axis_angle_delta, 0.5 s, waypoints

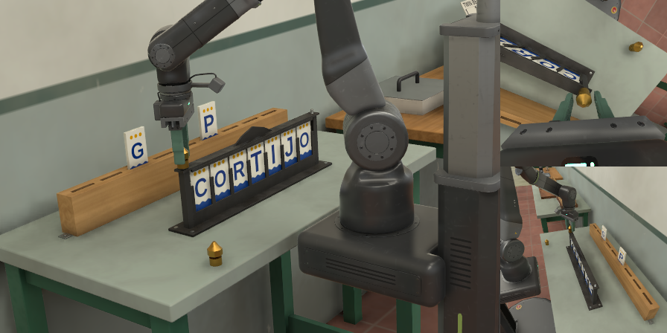R 415 166 166, 0 0 -100, -53 85 0, 40. Base. Camera -732 1320 671, 61 -73 -32, -78 -62 -7

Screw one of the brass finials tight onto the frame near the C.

position: 0.0 0.0 0.0; rotation: 0.00 0.00 1.00 63.3
base: 0.0 0.0 0.0
